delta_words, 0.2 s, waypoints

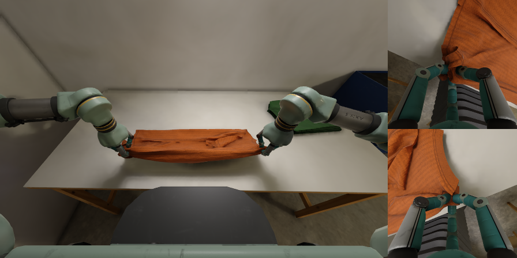R 293 463 301, 0 100 3, 50 3 -86, 5, tips 0 -12 145, 8 3 142, -10 5 143. L -281 463 296, 0 100 2, 49 -2 87, 7, tips 0 11 144, 10 -5 143, -10 -6 144. Base. Head 0 48. Camera 1387, 0 74 67, 100 0 0

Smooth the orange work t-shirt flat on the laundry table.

R up 30 away 9 tipaway 1 open 3t500518489i479489485m522488484 L left 1 up 30 away 9 tipaway 1 close 1t500483490i478512485m522513484 B500500500 E500500
